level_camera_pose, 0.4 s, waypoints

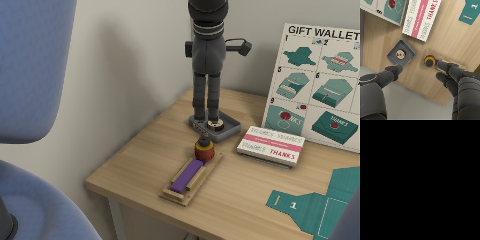R 49 389 696, 2 98 20, -20 20 -96, 82, tips 0 -53 176, 15 52 178, -15 52 178. Camera 553, -3 53 85, 100 6 0
R512597424502598520480520404082t500500500i500500500m500500500

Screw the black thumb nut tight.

R517580429505588547536542417085t500498500i500501500m500501500
